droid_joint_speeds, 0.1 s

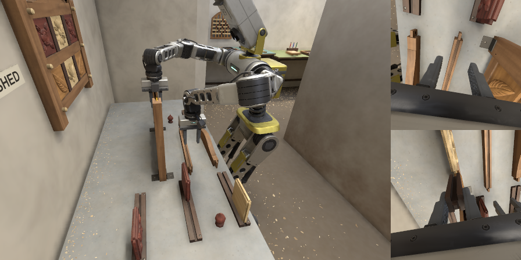R joints 103 -7 -97 53 106 -91 -31, 498 73 307, 0 0 -100, -100 0 0, 25. L joints 111 52 -125 123 91 -68 -22, 359 206 183, 0 0 -100, 100 0 0, 46. Torso joints 387. Base. Camera 509 930 695, -19 -83 -53, -98 21 3

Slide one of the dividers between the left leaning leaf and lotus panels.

[-0.10, -0.09, -0.03, -0.12, -0.02, -0.02, -0.03, 1.00, 0.00, 0.01, 0.00, 0.00, 0.00, 0.00, 0.00, 0.58, 0.000, 0.000, 0.000, 0.00]
